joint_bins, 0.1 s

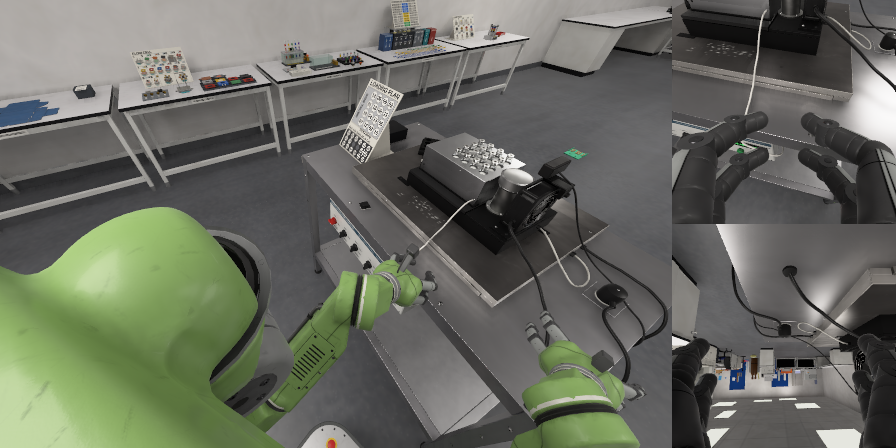R joints -21 -23 38 125 115 111 77, 499 -171 1178, 79 -22 -57, 27 96 0, 126, tips 18 -74 147, 18 74 147, -18 74 147, -18 -74 147. L joints -13 -49 53 126 147 91 -112, 459 138 1170, 81 -8 -57, -10 -99 0, 28, tips 18 22 147, 18 -22 147, -18 -22 146, -18 22 146. Torso joints 833. Base. Head 42 46. Camera 91 52 1681, 52 46 -72, 67 -74 0

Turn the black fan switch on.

128 128 128 128 128 128 128 255 128 128 128 128 128 128 128 128 128 128 128 128 128 128 128 128 128 128 128 57 128 128 128 128 128 128 128 128 128 128 128 128 128 129 150 125 128 128
